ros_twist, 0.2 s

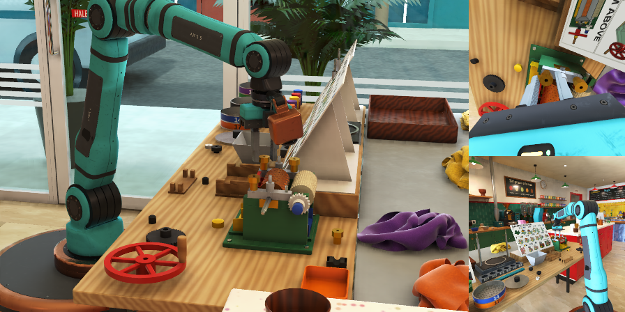R 623 -404 939, -1 0 -100, 92 40 -1, 32. Base. Camera 762 -1933 1414, -13 95 -30, 99 14 1

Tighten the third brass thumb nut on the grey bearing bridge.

twist: {linear: {x: -0.003, y: 0.003, z: 0.000}, angular: {x: 0.01, y: -0.03, z: 1.96}}
gripper: {position: 0.032}
cmd_vel: {linear: {x: 0.000, y: 0.000}, angular: {z: 0.00}}
